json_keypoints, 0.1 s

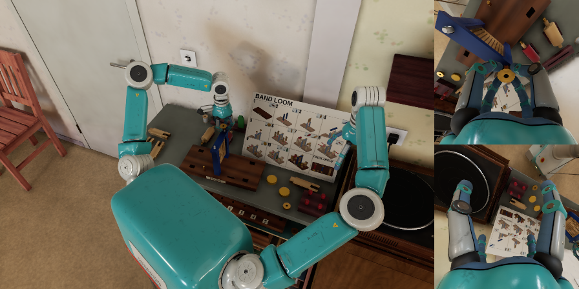R 524 -247 359, 0 0 -100, 1 100 0, 126, tips 0 -73 123, 72 0 123, 0 72 123, -72 0 123. L 450 254 217, -1 2 -100, -33 95 2, 24, tips 0 17 123, 18 0 123, 0 -20 123, -19 0 123. Base. Camera -191 -486 1125, 44 54 -72, 72 -69 -8
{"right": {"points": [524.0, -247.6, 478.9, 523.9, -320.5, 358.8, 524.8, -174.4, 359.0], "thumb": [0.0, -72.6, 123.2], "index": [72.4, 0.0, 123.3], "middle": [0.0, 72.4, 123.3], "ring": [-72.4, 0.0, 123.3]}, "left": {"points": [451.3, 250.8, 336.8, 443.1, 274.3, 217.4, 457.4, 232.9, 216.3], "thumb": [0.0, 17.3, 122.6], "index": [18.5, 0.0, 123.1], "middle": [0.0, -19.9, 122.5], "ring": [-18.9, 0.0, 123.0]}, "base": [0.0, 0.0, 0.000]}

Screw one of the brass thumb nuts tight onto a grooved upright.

{"right": {"points": [524.3, -247.6, 478.6, 524.2, -320.5, 358.5, 525.0, -174.4, 358.8], "thumb": [0.0, -72.5, 123.2]}, "left": {"points": [451.3, 251.1, 331.4, 445.5, 267.7, 211.8, 454.9, 240.3, 211.1], "thumb": [0.0, 6.3, 116.9], "index": [3.4, -3.0, 116.1], "middle": [0.0, -7.0, 116.7], "ring": [-3.9, -3.0, 116.0]}}
